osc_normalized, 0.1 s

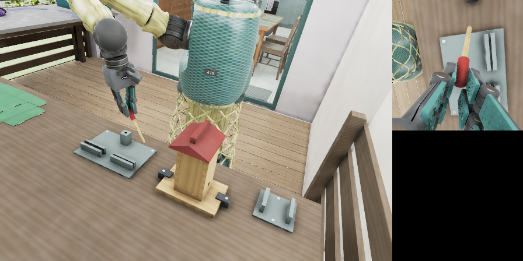R 639 -213 996, -9 13 -99, 77 -62 -15, 14. Camera 1294 88 1413, -82 -9 -56, -19 97 12

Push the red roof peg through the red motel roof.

[0.029, 0.021, -0.006, 0.087, -0.062, 0.037, 1.00]
